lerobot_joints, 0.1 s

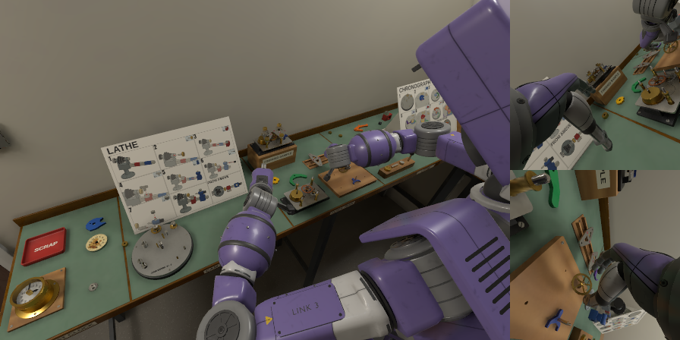R joints 99 24 -95 93 26 -109 52, 551 -173 67, -8 -75 -66, 100 -5 -5, 56, tips 15 12 124, 23 82 125, 6 82 125, -10 40 66. L joints 53 69 -40 120 46 -29 22, 527 205 117, 42 -19 -89, -75 48 -45, 96, tips 15 12 123, 24 -105 124, 6 -106 125, -10 -40 66. Torso joints 443. Base. Camera 31 498 713, 66 -34 -67, -46 -89 0
{"right_j1.pos": 98.6, "right_j2.pos": 23.5, "right_j3.pos": -94.7, "right_j4.pos": 93.2, "right_j5.pos": 25.7, "right_j6.pos": -109.0, "right_j7.pos": 52.3, "right_grip.pos": 58, "right_thumb_x.pos": 14.8, "right_thumb_y.pos": 11.6, "right_thumb_z.pos": 124.3, "right_index_x.pos": 23.5, "right_index_y.pos": 82.2, "right_index_z.pos": 125.1, "right_middle_x.pos": 6.3, "right_middle_y.pos": 82.3, "right_middle_z.pos": 125.4, "right_ring_x.pos": -9.7, "right_ring_y.pos": 40.1, "right_ring_z.pos": 66.4, "left_j1.pos": 52.8, "left_j2.pos": 68.8, "left_j3.pos": -40.0, "left_j4.pos": 120.0, "left_j5.pos": 45.6, "left_j6.pos": -29.2, "left_j7.pos": 22.3, "left_grip.pos": 100, "left_thumb_x.pos": 15.1, "left_thumb_y.pos": 12.3, "left_thumb_z.pos": 123.0, "left_index_x.pos": 23.9, "left_index_y.pos": -105.4, "left_index_z.pos": 124.3, "left_middle_x.pos": 6.1, "left_middle_y.pos": -106.2, "left_middle_z.pos": 125.3, "left_ring_x.pos": -9.8, "left_ring_y.pos": -39.9, "left_ring_z.pos": 65.9, "t1.pos": 442.6, "forward.pos": 0.0, "left.pos": 0.0, "turn_left.pos": 0.0}

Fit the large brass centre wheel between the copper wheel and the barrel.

{"right_j1.pos": 98.0, "right_j2.pos": 23.9, "right_j3.pos": -95.1, "right_j4.pos": 93.2, "right_j5.pos": 25.1, "right_j6.pos": -108.3, "right_j7.pos": 52.5, "right_grip.pos": 58, "right_thumb_x.pos": 14.9, "right_thumb_y.pos": 10.8, "right_thumb_z.pos": 124.1, "right_index_x.pos": 23.5, "right_index_y.pos": 82.0, "right_index_z.pos": 125.1, "right_middle_x.pos": 6.2, "right_middle_y.pos": 82.7, "right_middle_z.pos": 125.3, "right_ring_x.pos": -9.7, "right_ring_y.pos": 40.1, "right_ring_z.pos": 66.6, "left_j1.pos": 52.8, "left_j2.pos": 68.9, "left_j3.pos": -40.1, "left_j4.pos": 120.0, "left_j5.pos": 45.6, "left_j6.pos": -29.2, "left_j7.pos": 22.2, "left_grip.pos": 100, "left_thumb_x.pos": 15.0, "left_thumb_y.pos": 12.0, "left_thumb_z.pos": 123.1, "left_index_x.pos": 23.5, "left_index_y.pos": -105.6, "left_index_z.pos": 124.3, "left_middle_x.pos": 5.5, "left_middle_y.pos": -106.2, "left_middle_z.pos": 125.3, "left_ring_x.pos": -9.8, "left_ring_y.pos": -39.9, "left_ring_z.pos": 65.8, "t1.pos": 442.6, "forward.pos": 0.0, "left.pos": 0.1, "turn_left.pos": 0.0}
